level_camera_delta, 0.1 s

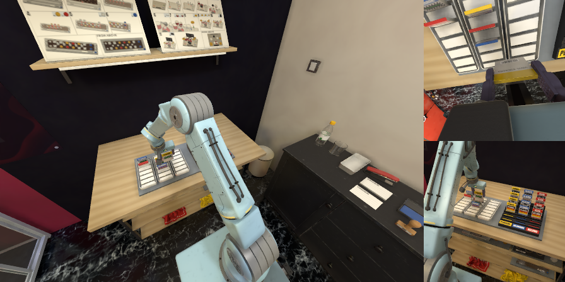R -277 576 537, -7 99 15, 89 -1 46, 57. Base. Camera 740, 0 65 76, 100 0 0

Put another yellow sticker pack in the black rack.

R546496524500500500497 B500500500
